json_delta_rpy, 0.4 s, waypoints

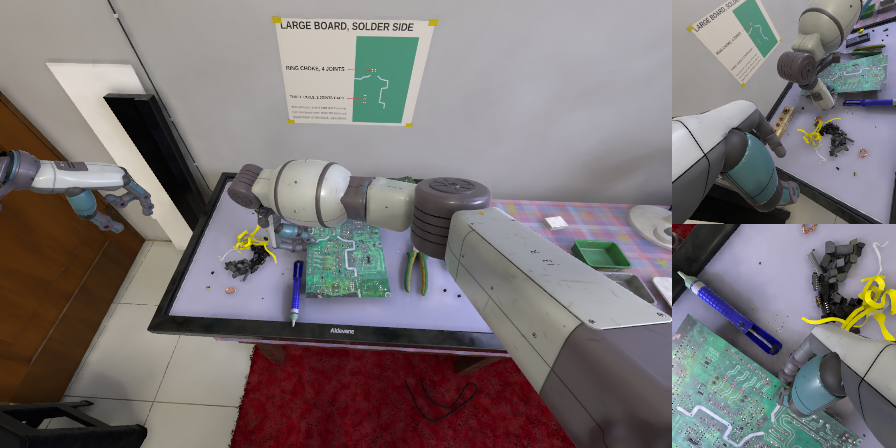R 688 80 651, 9 -83 -55, -8 54 -84, 0, tips 21 52 152, 30 69 154, 5 69 153. L 609 453 863, 0 -1 -100, -73 69 -1, 25, tips 22 -26 153, 22 -90 155, 8 -54 93. Base. Head 0 52. Camera 231 0 1315, 62 0 -78, 0 -100 0

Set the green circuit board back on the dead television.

{"right": {"position": {"x": -1.1, "y": 3.7, "z": -15.1}, "rotation": {"roll": -3.4, "pitch": -0.1, "yaw": 0.6}, "thumb": {"thumb_x": 0.9, "thumb_y": 21.6, "thumb_z": -8.8}, "index": {"index_x": -0.9, "index_y": -18.4, "index_z": -8.5}, "middle": {"middle_x": 1.7, "middle_y": -10.5, "middle_z": -5.5}}, "left": {"position": {"x": 0.0, "y": -0.1, "z": 0.1}, "rotation": {"roll": -0.1, "pitch": -0.1, "yaw": 0.0}, "thumb": {"thumb_x": 0.1, "thumb_y": -0.6, "thumb_z": 0.0}, "index": {"index_x": -0.1, "index_y": 0.2, "index_z": 0.0}, "middle": {"middle_x": 0.0, "middle_y": -0.3, "middle_z": -0.3}}}
